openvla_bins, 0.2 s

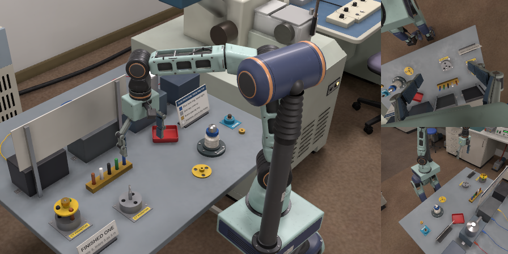R -149 54 1540, -3 80 59, -74 38 -55, 128. Base. Camera 1317, 3 -80 -59

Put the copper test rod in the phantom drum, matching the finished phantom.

128 128 128 128 128 128 172 128 128 128
